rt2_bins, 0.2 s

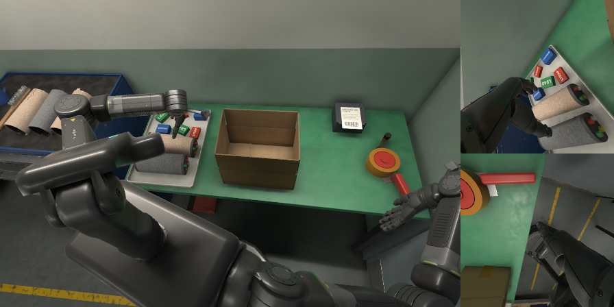R 432 -409 152, 4 90 -43, -22 -41 -88, 27, tips 56 104 75, 26 141 100, 4 150 106, -18 145 98, -40 123 85. L 413 341 171, -36 29 -89, -87 -44 21, 88, tips 15 5 125, 21 -99 125, 4 -99 125, -13 -99 122, -28 -97 106. Base. Camera -4 -224 945, 42 33 -84, 46 -88 -12

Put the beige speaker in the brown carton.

0 127 129 129 128 128 128 183 128 128 128 128 128 128 128 128 128 128 128 128 128 128 128 123 149 104 94 121 118 20 128 128 128 128 128 128 128 128 128 128 128 128 128 128 128 128 128 128
